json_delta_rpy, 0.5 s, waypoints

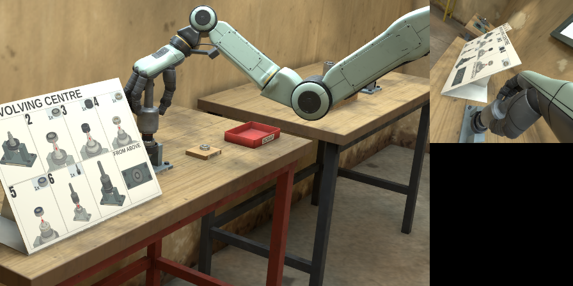R 777 90 994, 11 3 -99, 66 75 9, 48, tips 21 22 149, 31 89 150, 8 90 150, -13 51 67. Camera 74 1704 1500, 29 -90 -32, -94 -33 7

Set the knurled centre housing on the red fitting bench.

{"arm": {"position": {"x": 3.4, "y": -7.8, "z": 38.9}, "rotation": {"roll": 0.0, "pitch": -0.1, "yaw": -0.5}, "grip": 0.29, "thumb": {"thumb_x": 0.7, "thumb_y": 25.4, "thumb_z": -5.5}, "index": {"index_x": -1.6, "index_y": -12.0, "index_z": -2.4}, "middle": {"middle_x": -0.4, "middle_y": -13.2, "middle_z": -3.7}, "ring": {"ring_x": 0.0, "ring_y": 0.0, "ring_z": -0.1}}}
